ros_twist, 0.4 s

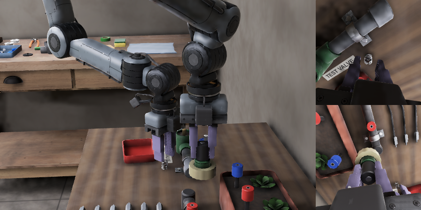R 444 -254 149, 0 0 -100, -99 11 0, 27. L 371 -52 45, 0 0 -100, -72 -70 0, 32. Base. Camera 323 -1072 555, 3 94 -34, 100 -4 -2

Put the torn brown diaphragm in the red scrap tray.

right_twist: {linear: {x: 0.000, y: 0.000, z: 0.000}, angular: {x: 0.00, y: 0.00, z: 0.00}}
right_gripper: {position: 0.017}
left_twist: {linear: {x: 0.052, y: 0.072, z: 0.125}, angular: {x: 0.00, y: 0.00, z: 0.00}}
left_gripper: {position: 0.032}
cmd_vel: {linear: {x: 0.000, y: 0.000}, angular: {z: 0.000}}
